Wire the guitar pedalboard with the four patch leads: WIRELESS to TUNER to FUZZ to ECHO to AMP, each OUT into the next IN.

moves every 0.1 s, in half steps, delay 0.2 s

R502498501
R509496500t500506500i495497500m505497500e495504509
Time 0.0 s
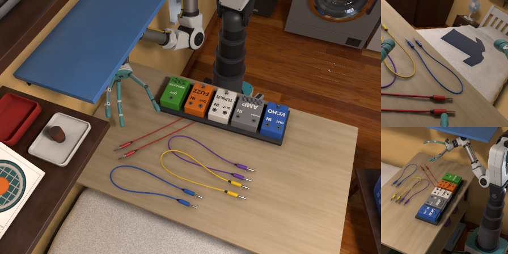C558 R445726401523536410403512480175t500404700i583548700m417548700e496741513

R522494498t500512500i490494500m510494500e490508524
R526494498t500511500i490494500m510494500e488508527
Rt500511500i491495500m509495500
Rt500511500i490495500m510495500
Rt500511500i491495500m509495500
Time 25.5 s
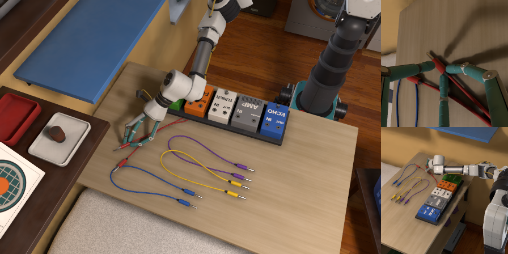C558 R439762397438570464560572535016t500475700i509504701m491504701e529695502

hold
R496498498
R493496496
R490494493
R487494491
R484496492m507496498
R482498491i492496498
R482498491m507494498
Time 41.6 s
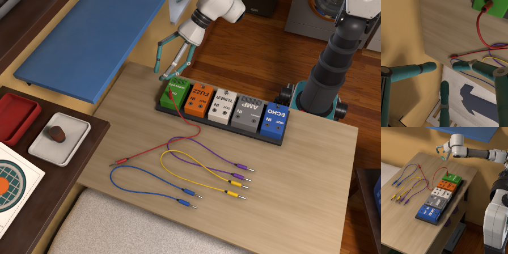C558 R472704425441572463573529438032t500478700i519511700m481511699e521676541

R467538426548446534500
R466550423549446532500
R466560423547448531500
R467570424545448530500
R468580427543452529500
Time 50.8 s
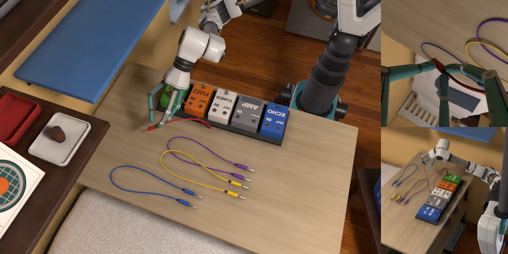C558 R471727396461577450585510449015t500476700i509503702m493504701e523710511

R597472556469542439500
R596478557473542436500
R593486555475542435500
R588490555479542432500
R585498554482544432500
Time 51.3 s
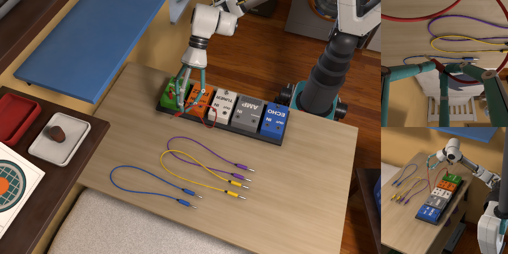C558 R492721407478577440561463429015t500476700i509503702m493504701e527719520

R580504553484542431500e545554526
R579516555486538436500e548554537
R577526561490532445500e548546559
R564538554494522463500e543536568
R546540542e537526562
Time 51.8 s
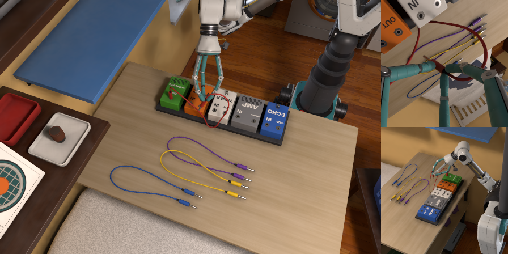C558 R510722418495575434514435425015t500476700i509503702m493504701e537731525

R527528526e523516542
hold
R506504505501498498500
hold
hold
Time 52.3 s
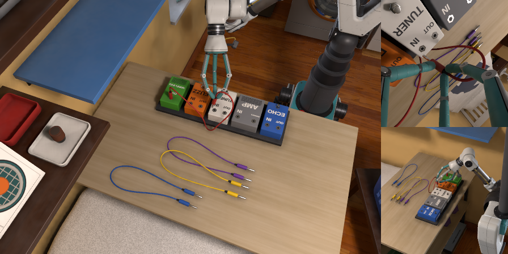C558 R518729424499574433500433426015t500476700i509503702m493504701e544737535

hold
hold
hold
hold
hold
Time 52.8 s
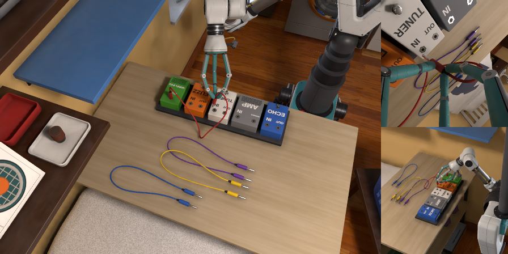C558 R518729424500574433500433426015t500476700i509503702m493504701e544737535

hold
hold
hold
hold
hold
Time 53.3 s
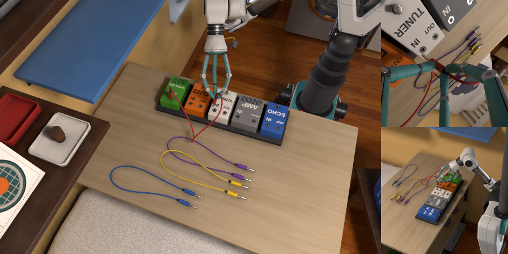C558 R518729424500574433500433426015t500476700i509503702m493504701e544737535

hold
hold
hold
hold
hold
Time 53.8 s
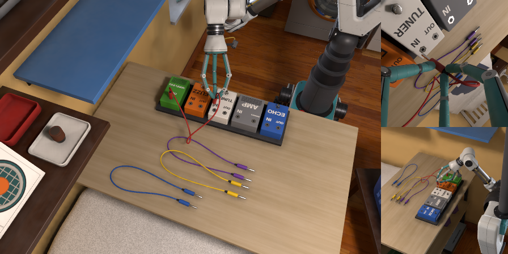C558 R518729424500574433500433426015t500476700i509503702m493504701e543737535

hold
hold
R508504493
R513510489
R513510489
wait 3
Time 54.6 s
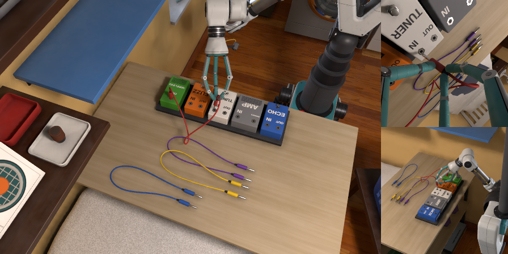C558 R519730423500574433500433426015t500476700i509503702m493504701e544738535

hold
hold
hold
hold
hold
